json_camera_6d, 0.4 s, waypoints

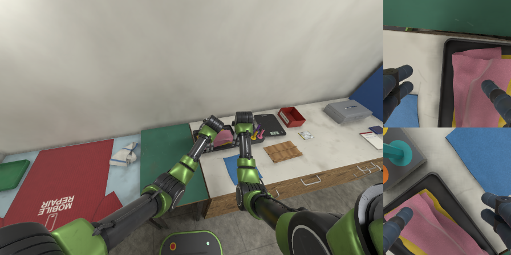R 278 67 908, 1 71 71, -32 67 -67, 87, tips 0 -53 146, 12 52 148, -12 51 147. L 92 96 883, 2 70 71, -21 -69 69, 87, tips 0 53 146, 12 -51 147, -12 -51 147. Base. Camera 1681, 0 -65 -76
{"right": {"position": [0.278, 0.067, 0.908], "rotation": [0.949, 0.215, -0.231, -0.316, 0.675, -0.667], "gripper": 0.087, "thumb": [0.000, -0.053, 0.146], "index": [0.012, 0.052, 0.148], "middle": [-0.012, 0.051, 0.147]}, "left": {"position": [0.092, 0.096, 0.883], "rotation": [-0.978, 0.159, -0.132, -0.206, -0.693, 0.691], "gripper": 0.087, "thumb": [0.000, 0.053, 0.146], "index": [0.012, -0.051, 0.147], "middle": [-0.012, -0.051, 0.147]}, "base": [0.000, 0.000, 0.000]}

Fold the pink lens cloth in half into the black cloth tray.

{"right": {"position": [0.291, 0.030, 0.828], "rotation": [0.920, 0.321, -0.225, -0.392, 0.737, -0.551], "gripper": 0.126, "thumb": [0.000, -0.075, 0.146], "index": [0.012, 0.074, 0.147], "middle": [-0.012, 0.074, 0.146]}, "left": {"position": [0.091, 0.062, 0.801], "rotation": [-0.979, 0.157, -0.132, -0.205, -0.789, 0.579], "gripper": 0.126, "thumb": [0.000, 0.074, 0.145], "index": [0.012, -0.074, 0.147], "middle": [-0.012, -0.074, 0.147]}, "base": [0.000, 0.000, 0.000]}
